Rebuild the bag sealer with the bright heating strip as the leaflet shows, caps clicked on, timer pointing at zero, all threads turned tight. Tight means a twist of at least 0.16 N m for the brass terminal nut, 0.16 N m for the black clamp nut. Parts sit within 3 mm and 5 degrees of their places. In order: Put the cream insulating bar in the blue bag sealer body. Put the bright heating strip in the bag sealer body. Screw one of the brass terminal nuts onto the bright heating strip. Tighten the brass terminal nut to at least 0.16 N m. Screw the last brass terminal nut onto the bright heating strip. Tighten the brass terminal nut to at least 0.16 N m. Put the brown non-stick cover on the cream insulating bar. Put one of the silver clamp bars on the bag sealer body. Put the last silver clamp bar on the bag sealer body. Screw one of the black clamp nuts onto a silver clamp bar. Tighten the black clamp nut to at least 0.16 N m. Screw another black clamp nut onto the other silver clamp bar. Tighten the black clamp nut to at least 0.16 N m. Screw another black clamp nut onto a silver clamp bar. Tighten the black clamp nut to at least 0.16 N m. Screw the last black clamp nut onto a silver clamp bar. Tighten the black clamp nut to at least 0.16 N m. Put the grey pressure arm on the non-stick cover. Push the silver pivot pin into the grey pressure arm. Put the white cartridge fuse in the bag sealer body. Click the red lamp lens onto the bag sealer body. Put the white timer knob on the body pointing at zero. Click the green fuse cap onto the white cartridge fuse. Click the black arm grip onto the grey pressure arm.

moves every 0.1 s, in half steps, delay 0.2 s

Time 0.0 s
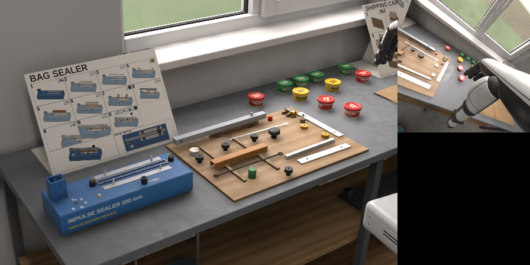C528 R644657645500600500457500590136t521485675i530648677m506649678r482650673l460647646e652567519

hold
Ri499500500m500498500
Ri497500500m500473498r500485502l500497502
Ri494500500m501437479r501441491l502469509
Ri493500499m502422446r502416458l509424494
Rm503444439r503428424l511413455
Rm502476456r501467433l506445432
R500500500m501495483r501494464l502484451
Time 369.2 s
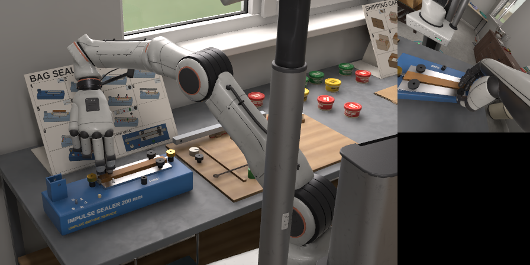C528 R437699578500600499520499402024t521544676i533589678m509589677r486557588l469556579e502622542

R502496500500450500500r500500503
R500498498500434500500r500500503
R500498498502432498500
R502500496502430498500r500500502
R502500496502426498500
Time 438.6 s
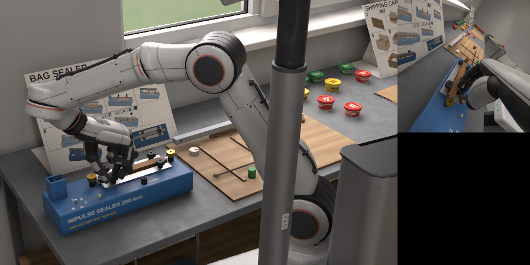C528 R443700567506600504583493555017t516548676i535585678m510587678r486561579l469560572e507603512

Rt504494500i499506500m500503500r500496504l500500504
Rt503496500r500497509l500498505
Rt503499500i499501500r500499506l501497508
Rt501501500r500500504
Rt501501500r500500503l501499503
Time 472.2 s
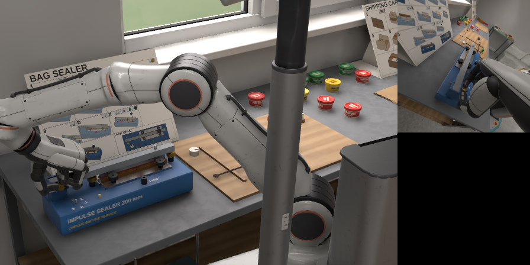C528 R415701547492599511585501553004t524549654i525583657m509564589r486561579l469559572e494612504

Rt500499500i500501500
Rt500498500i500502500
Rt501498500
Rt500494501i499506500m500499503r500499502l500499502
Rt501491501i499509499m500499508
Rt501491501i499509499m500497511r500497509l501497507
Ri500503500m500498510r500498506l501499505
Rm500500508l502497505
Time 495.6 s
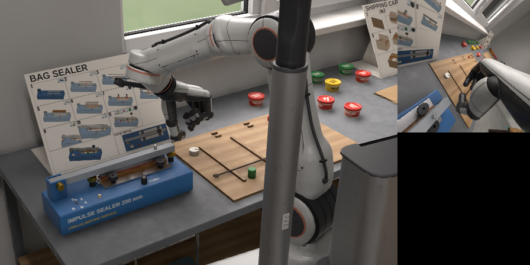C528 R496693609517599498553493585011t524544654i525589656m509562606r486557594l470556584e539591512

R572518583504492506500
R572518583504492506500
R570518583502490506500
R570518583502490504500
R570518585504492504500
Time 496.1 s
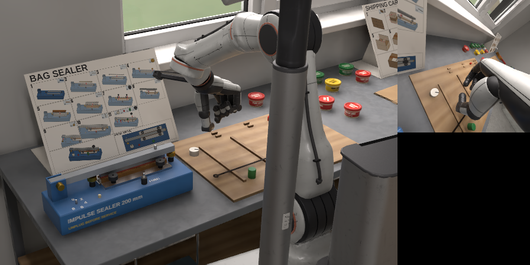C528 R517699634511599498544496590011t524544654i525589656m509562606r486557594l470556584e542592519

R570518587504492506500
R570518585504490506500
R572518587504490506500
R570518585504492506500
R570518585502492506500
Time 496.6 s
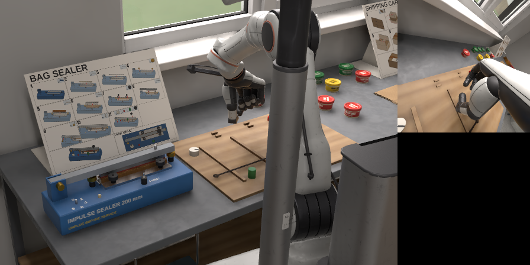C528 R535704658506600499536499593011t524544654i525589656m509562606r486557594l470556584e545596533

R570518585502492506500
R572516589504492504500
R570518587504492504500
R568518583504492506500
R555524565502494506500
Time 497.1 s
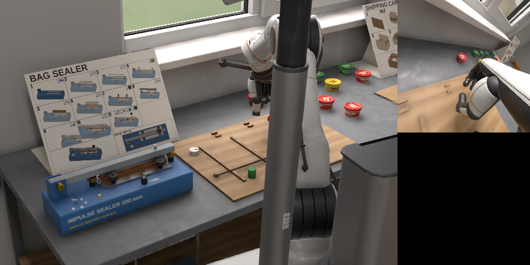C528 R552709679502600498529501596011t524544654i525589656m509562606r486557594l470556584e551606550

R536530542504496502500
R515526519504498500500
R506512506
hold
hold
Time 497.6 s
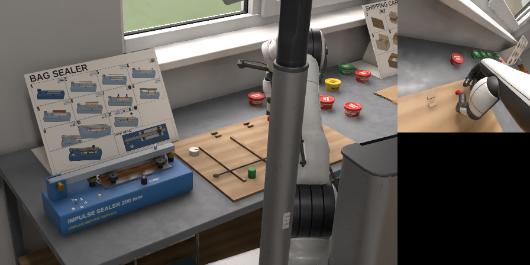C528 R561715689500600499526501597011t524544654i525589656m509562606r486557594l470556584e556615560

hold
hold
R498498498
R496498498
hold
hold
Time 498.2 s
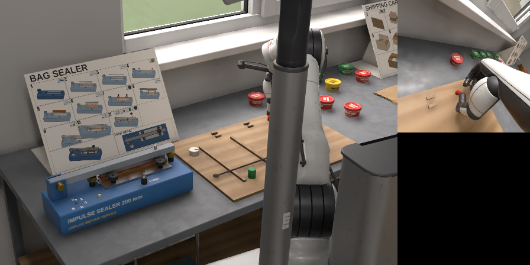C528 R560715689500600499526501597011t524544654i525589656m509562606r486557594l470556584e555614559

hold
R500514496
R500528496
R500534498
R502528498
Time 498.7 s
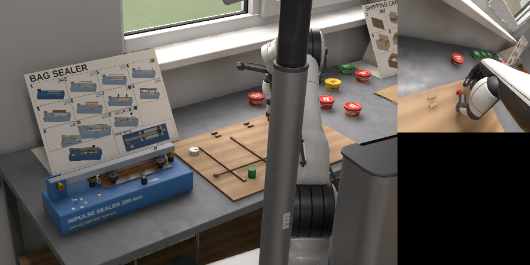C528 R560719689500600499526501597011t524544654i525589656m509562606r486557594l470556584e555615560

R502518498
R500504498
hold
Rt500505500i500498500
Rt500507500i500495500
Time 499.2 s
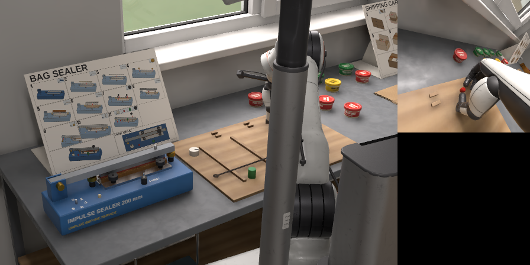C528 R560722689500600499526501597011t524544654i525589656m509562606r486557594l470556584e555616561

hold
Ri500495500
Ri500495500
Rt500501500i501495500
Rt500498500i500499499
Rt501502498i501497497m500501498r500500498l501500498
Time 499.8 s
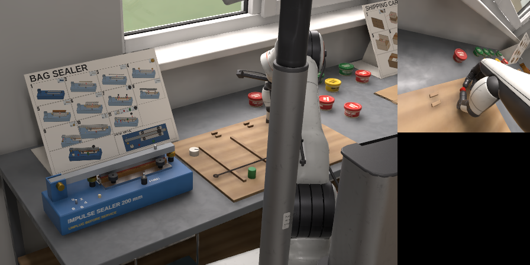C528 R560722689500600499526501597001t524550655i525584657m509561605r486557594l470556584e555616561

Rt501506497i501494497m500500495r500500496l501501496
Rt501507496i501494497r500500496
R500496498t501507497i501494498m500500495r500500496l501501496
R500480498t501507497i501493497m500500496r500500496l501501497
R500462498m500500496r500501496l501501497
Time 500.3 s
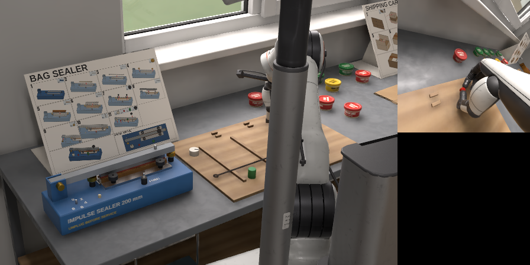C528 R560722689500600499526501597000t525551653i526582656m509561601r486557590l470556580e555616561

R500454498m500500496r500501496l500501497
R500464498t501507497m500500496r500501496l500501497
R500476498m500500496r500501496l500501497
Rm500500496r500501496l500501497
hold
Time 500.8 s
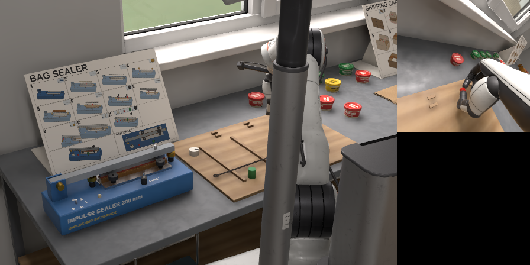C528 R560714689500600500526500597000t525551654i526581656m509562594r486558584l470558575e555614559

Rm500501497r499501497l500501498
R498498496
R485494481500502500500m500502498r499502499
R468486464500506500500
R449478442500510500500
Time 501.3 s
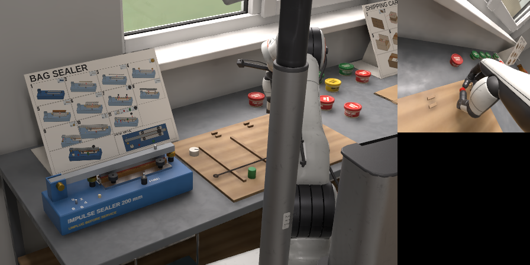C528 R560713689500600499526501597000t525551654i526581656m509563589r485559580l469560572e555613558

R434476427498512500500
R428476417498514498500
R428476415498514498500
R426476416496512498500
R426478416496510500500
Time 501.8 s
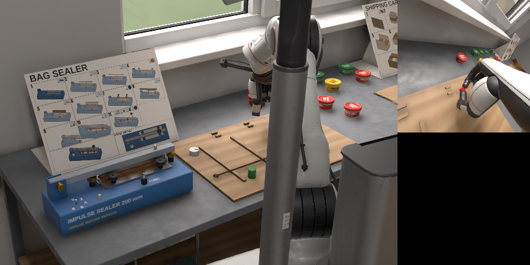C528 R542707669500600500537500593000t525551654i526581656m509564589r485560580l469560572e548601543

R426480416494510500500
R426480416494512500500
R428480417496514498500
R426480416496514498500
R426480416494514500500
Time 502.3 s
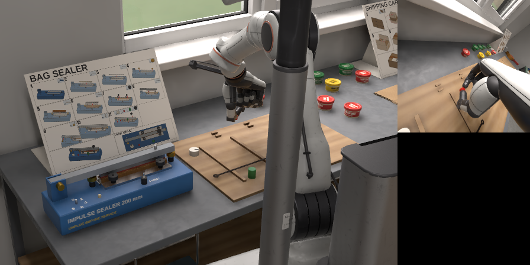C528 R525703650501600499547500588000t525551654i526582656m509564589r485560580l469560572e543594528

R428480417494514500500
R428480415494514500500
R428480415494512500500
R428480415494512500500
R428480417496512500500
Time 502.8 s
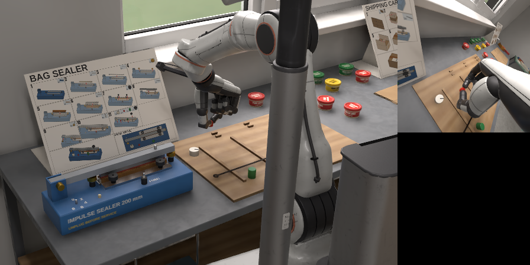C528 R505697627501600498558501581000t525551654i526582656m509564589r485560580l469560572e540592518

R428480417496512500500
R428482417494514500500
R428482419494514500500
R428484417494514500500
R428486417494512502500
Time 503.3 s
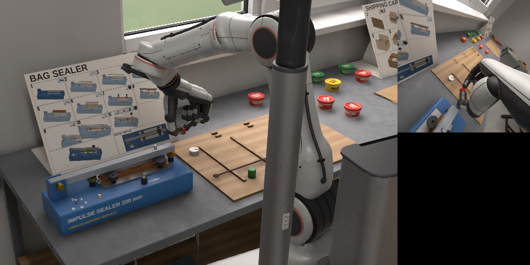C528 R483691603501600497569502572000t525551654i526582656m509564589r485560580l469560572e536591513

R428490415494512502500
R428498415494512500500
R428508415494512500500
R426514416496512502500
R428516415496514502500
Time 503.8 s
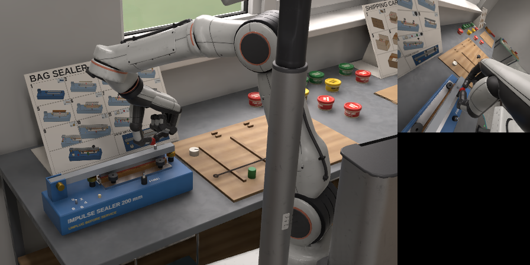C528 R465690583500600495577503564000t525551654i526582656m509564589r485560580l469560572e527593511

R430522417494514502500
R430528419494512502500
R434536425496512502500
R443540431496512502500
R460542450496508502500
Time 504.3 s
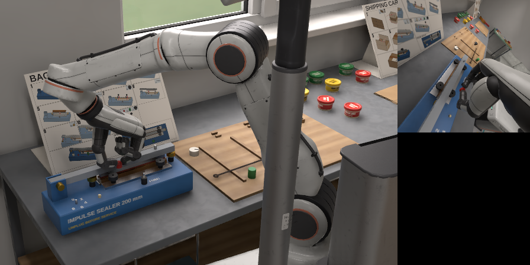C528 R445696561499600494584504554000t525551654i526582656m509564589r485560580l469560572e512599510

R479538471
R491522488
hold
R502498500
hold
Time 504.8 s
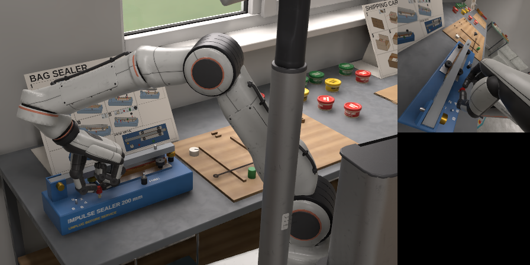C528 R437705551499600493586505550000t525551654i526582656m509564589r485560580l469560572e506603509

hold
hold
R504500500
hold
R504498500
hold
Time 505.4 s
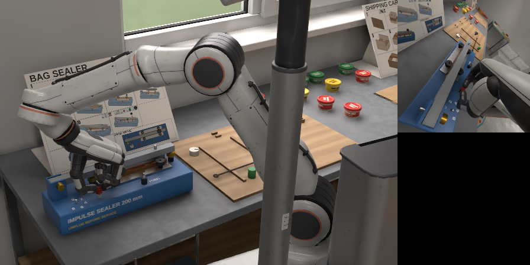C528 R438705551498600492586506550000t525551654i526582656m509564589r485560580l469560572e506603509

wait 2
R502502500
R502504500
R502504500
R502504500
R502506500
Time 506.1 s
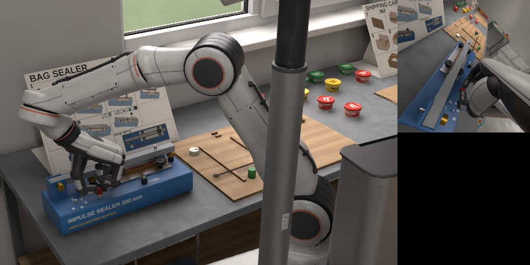C528 R438706552498600492586505550000t525551654i526582656m509564589r485560580l469560572e506603509

R502506500
hold
hold
hold
R502500500
R502504500
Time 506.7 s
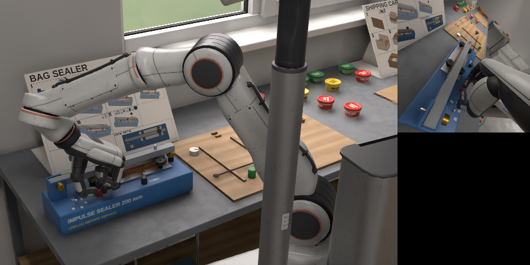C528 R438707552498600492586506550000t525551654i526582656m509564589r485560580l469560572e506603510

hold
hold
hold
R502504500t501512495i502489495m500500501l501499501
R502512500t502517492i503484492
R502514500t502517492
